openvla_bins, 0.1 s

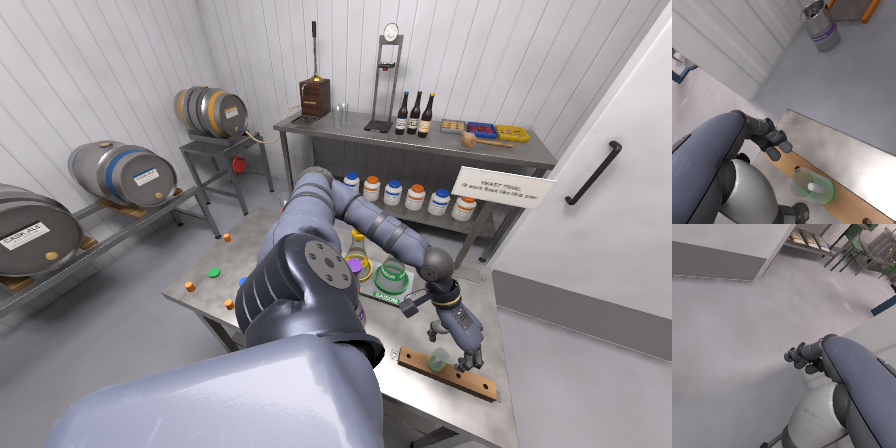R 496 395 84, 0 76 66, 96 -17 20, 96, tips 15 -12 123, 21 106 124, 4 106 125, -13 107 122, -28 104 102. L 253 289 513, 0 75 66, -63 -51 58, 53, tips 15 -13 124, 24 -81 126, 6 -81 125, -10 -40 66, -21 -39 59. Head 75 41. Camera 694, 0 -76 -66

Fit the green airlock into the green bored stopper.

128 128 128 128 128 128 255 128 128 128 128 128 128 128 128 128 128 128 128 128 128 128 128 134 133 128 128 128 140 128 127 129 128 128 128 128 128 128 128 128 128 128 128 128 128 128
